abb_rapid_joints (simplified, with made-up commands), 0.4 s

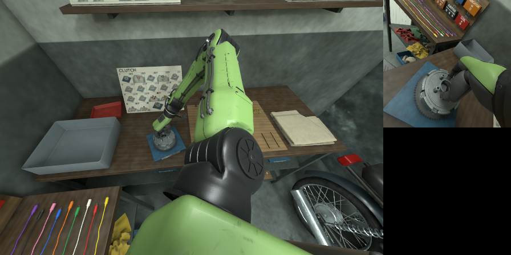R joints -54 108 101 20 66, 389 -377 88, 1 1 -100, 62 78 1, 20, tips 14 22 124, 15 70 125, 6 45 63, -10 43 56. Torso joints 784. Base. Head -66 52. Camera 81 -69 682, 25 -56 -79, -91 -41 0
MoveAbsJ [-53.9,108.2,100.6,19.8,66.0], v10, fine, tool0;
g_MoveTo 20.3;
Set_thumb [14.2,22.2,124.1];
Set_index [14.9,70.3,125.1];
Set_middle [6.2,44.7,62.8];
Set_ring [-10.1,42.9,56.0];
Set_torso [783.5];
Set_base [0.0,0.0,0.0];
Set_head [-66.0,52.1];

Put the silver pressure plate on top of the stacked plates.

MoveAbsJ [-53.8,108.2,100.7,19.7,66.0], v20, fine, tool0;
g_MoveTo 5.2;
Set_thumb [15.2,37.1,121.1];
Set_index [16.6,57.2,122.0];
Set_middle [6.2,44.7,62.7];
Set_ring [-10.1,42.9,55.9];
Set_torso [778.7];
